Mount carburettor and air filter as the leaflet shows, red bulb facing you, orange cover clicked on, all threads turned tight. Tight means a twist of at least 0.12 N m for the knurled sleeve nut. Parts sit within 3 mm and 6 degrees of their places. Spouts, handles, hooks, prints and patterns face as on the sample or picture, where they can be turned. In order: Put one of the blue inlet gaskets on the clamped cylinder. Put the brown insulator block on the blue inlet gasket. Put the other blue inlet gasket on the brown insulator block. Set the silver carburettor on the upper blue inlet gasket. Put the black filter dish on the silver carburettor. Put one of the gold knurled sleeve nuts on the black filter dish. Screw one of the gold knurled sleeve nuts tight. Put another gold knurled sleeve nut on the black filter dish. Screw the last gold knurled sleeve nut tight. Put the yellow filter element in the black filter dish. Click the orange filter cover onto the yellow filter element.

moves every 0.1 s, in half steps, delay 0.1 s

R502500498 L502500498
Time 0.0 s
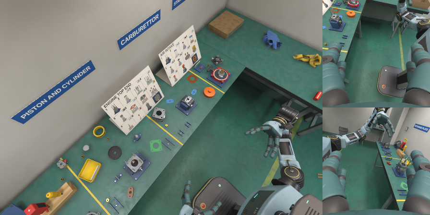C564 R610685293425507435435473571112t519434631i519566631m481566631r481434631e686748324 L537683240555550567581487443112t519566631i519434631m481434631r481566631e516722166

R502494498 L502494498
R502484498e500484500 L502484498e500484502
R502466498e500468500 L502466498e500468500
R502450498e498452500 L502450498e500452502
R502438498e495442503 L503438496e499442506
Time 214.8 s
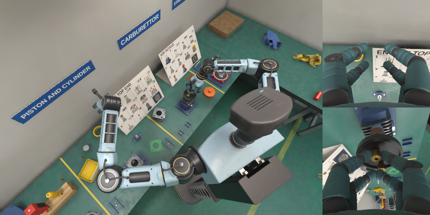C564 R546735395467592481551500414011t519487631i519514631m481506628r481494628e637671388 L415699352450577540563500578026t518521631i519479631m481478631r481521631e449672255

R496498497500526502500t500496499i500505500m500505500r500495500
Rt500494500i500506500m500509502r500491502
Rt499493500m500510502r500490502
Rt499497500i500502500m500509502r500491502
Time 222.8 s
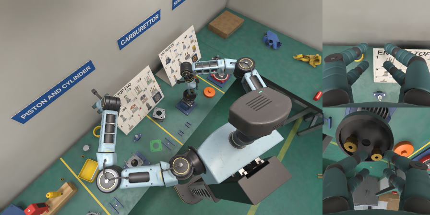C564 R552735395538592493519500598026t519479631i519521631m481521631r481479631e607670389 L414700352450577540563500578026t518521631i519479631m481478631r481521631e449672255

R498500512500358500500t500505500i500495500m500495500r500505500
R496500509500358500500e530474504
R496498509500362500500t500505500i500495500m500495500r500505500
R495498505500382500500t500505500i500495500m500495500r500505500
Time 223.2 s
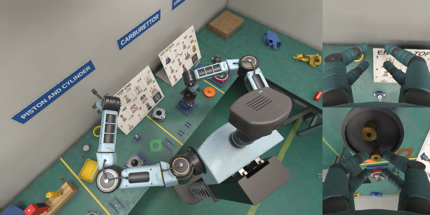C564 R551735399530592524437500577019t519482631i519518631m481518631r481482631e610666390 L414700352450577540563500578026t518521631i519479631m481478631r481521631e449672255

R497498504500412500500t500505500i500495500m500495500r500505500
R500498500500470500500t500506498i500491497m500492497r500508497
R504500499500526500500t500512494i500479490m500482491r500518491
R507500495500580500500t499519490i500469482m500474484r500526484
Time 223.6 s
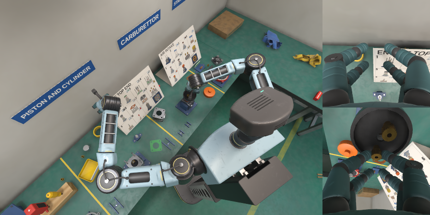C564 R550735400512592537405500532013t519486631i519515632m481512631r481488631e616663390 L414699352450577541563500578026t518521631i519479631m481478631r481521631e449672255

R510500492500616500500
R511498488500636500500t500520490i500470482m500479487r500521487
R509498486500642500500i500470483r500521488
R507498485500642500500
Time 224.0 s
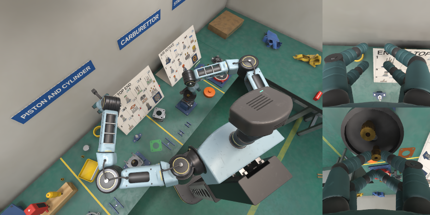C564 R552735398533592520449500586009t518487630i519513630m481505627r481495627e609666390 L414700352450577540563500578026t518521631i519479631m481478631r481521631e449672255

R505498485500642500500
R501498484500642500500e500516500
R499498485500642500500
R495496487500642498500
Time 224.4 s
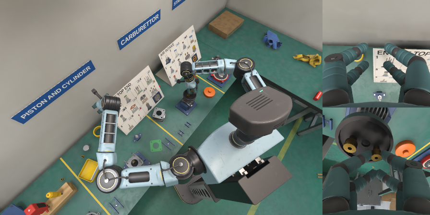C564 R552735395538592491522501598009t519488630i519513631m481505627r481495628e607670389 L414700352450577540563500578026t518521631i519479631m481478631r481521631e449672254

R492498488500642498500
R492498490500642500500
R489498492500642500500
R489498496500642500500
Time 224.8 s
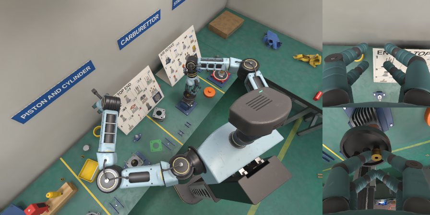C564 R550735393514592464593500536009t519488630i519513631m481505627r481495628e614673390 L414699352450577540563500578026t518521631i519479631m481478631r481521631e449672255

R488498498500642500500e582498497
R489498502500644500500e583494493
R491498504500644500500t500517492i500472485m500482490r500518490e578490490
R492498507500644500500t500518491i500470483m500480488r500519488e574486487
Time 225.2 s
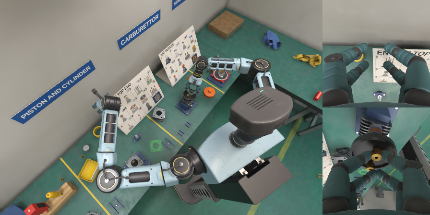C564 R547736393482592467588500452009t519488630i519513631m481505627r481495628e628673390 L414699352450577541563500578026t518521631i519479631m481478631r481521631e449672254

R494496509500642502500t500519491i500469482m500479487r500521487
R496496509500642502500
R498498510498642502500
R502498511498642502500
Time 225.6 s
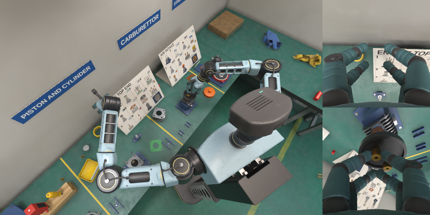C564 R545735396463593493520501402009t519487630i519513631m481505627r481495628e640671387 L414699352450577540563500578026t518521631i519479631m481478631r481521631e449672255

R504496511500640502500t500515493i500476488m500484491r500516491
R504496509500620502500t500505498i500492497m500494497r500506497
R505496505500594502500t500499500i500501500m500501500r500499500e467496510
R504498503500556500500t500497500i500504500m500503500r500497500
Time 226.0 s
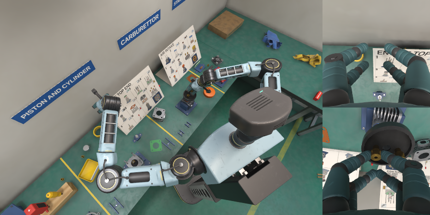C564 R546735398466592519451500413010t519486630i519513631m481506628r481495628e639670388 L414699352450577540563500578026t518521631i519479631m481478631r481521631e449672255

Rt500496500i500505500m500505500r500495500
Rt500494500i500507500m500509502r500490502
R504498499500502500500i500505500m500510502r500489502
Rt500498500m500509502r500491502
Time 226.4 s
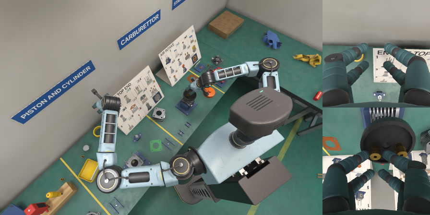C564 R546735399472592527431500427023t519480631i519519631m481513629r481487629e637669388 L414700352450577540563500578026t518521631i519479631m481478631r481521631e449672255

hold
R502500498500496500500m500504501r500497501
R500500498500476500500r500498501
R499500496500450500500
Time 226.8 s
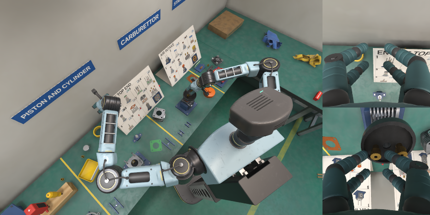C564 R546735399471592526432500427026t519479631i519521631m481520630r481480631e637669388 L414699352450577540563500578026t518521631i519479631m481478631r481521631e449672255

R498500491500412500500
R499500487500384500500
R501498486500366500500
R503498486500360502500
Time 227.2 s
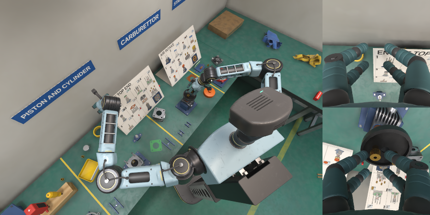C564 R545735397463593508480500402026t519479631i519521631m481521631r481479631e640670387 L414699352450577540563500578026t518521631i519479631m481478631r481521631e449672255

R503498486500356502500e472508508
R505498487500356502500
R509498488500356502500
R511498488500356502500
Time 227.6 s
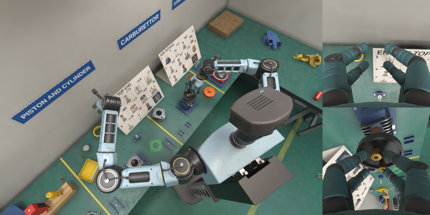C564 R546735394470593476561499421026t519479631i519521631m481521631r481479631e637671388 L414699352450577540563500578026t518521631i519479631m481478631r481521631e449672255

R514498491500356502500
R514498493500356502500
R515498497500356502500
R515500499500356500500e413494498
